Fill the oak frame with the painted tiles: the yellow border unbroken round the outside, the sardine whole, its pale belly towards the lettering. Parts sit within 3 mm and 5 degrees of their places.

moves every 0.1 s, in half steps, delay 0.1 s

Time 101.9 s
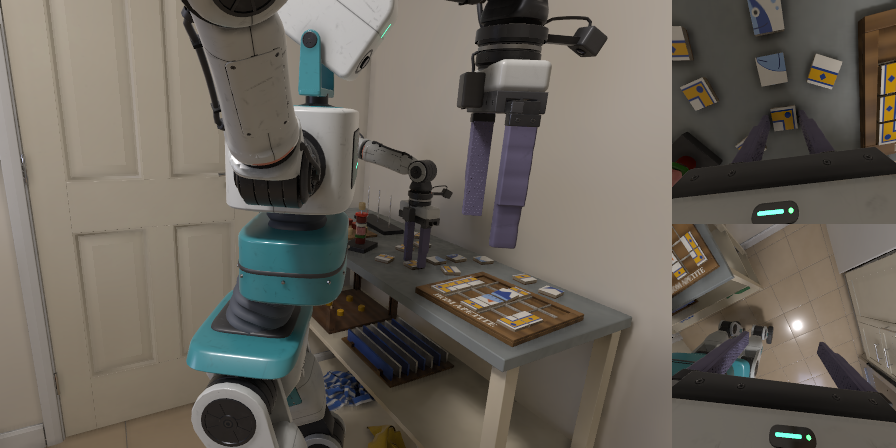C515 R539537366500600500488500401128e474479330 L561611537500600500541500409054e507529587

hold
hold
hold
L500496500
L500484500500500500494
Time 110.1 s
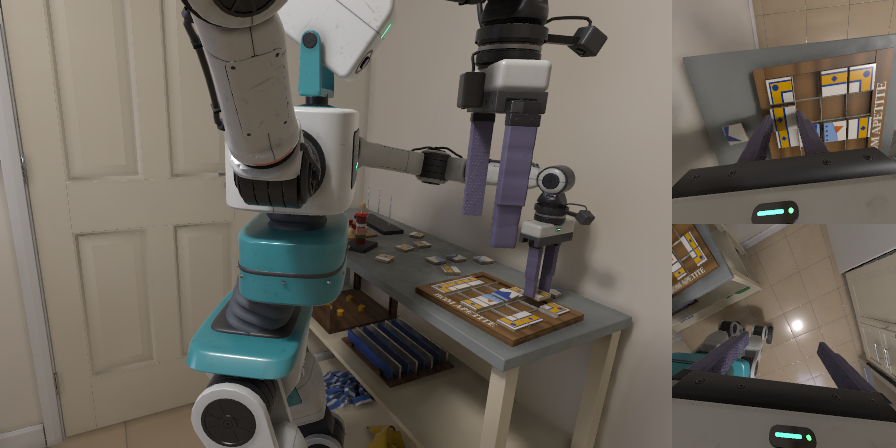C515 R539537366500600500488500401128e474479330 L620605474500600500412500452044e566539527

L502502500
L500510500
L500520498
L500520498
L500514500500500500510
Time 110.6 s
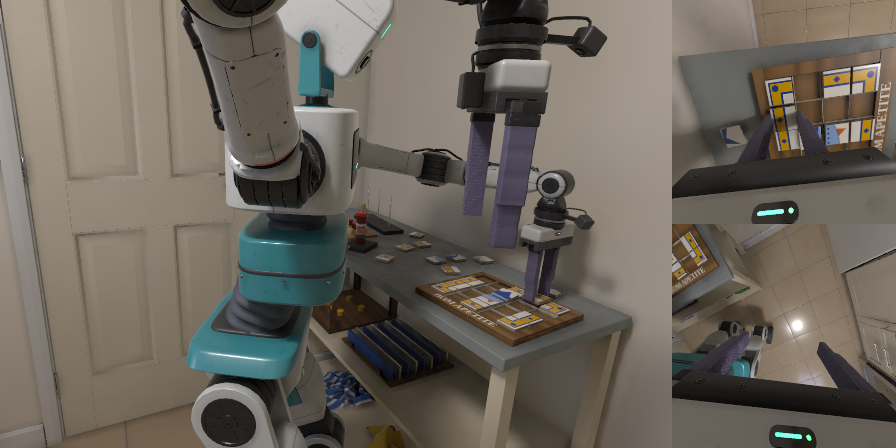C515 R539537366500600500488500401128e474479330 L620608474500600500412500452044e565541526

L500508500
hold
hold
hold
hold
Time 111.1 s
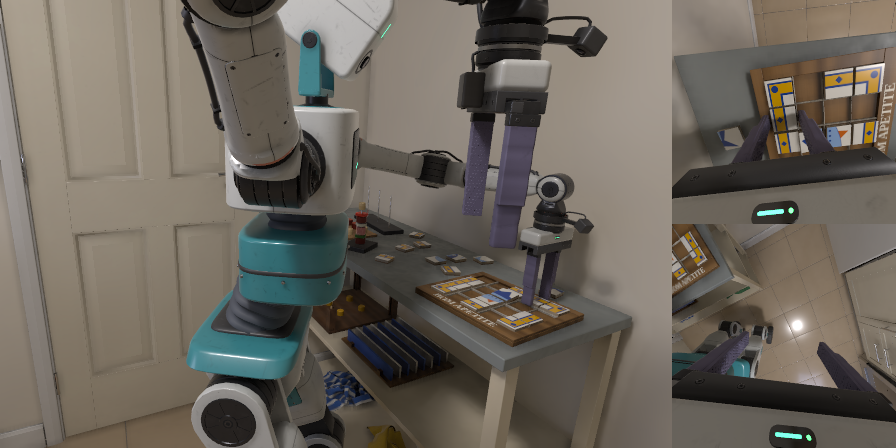C515 R539537366500600500488500401128e474479330 L620609474500600500412500452054e565541526

L500498500
L500486500
L496472502
L475470509
L453478515
L438488521
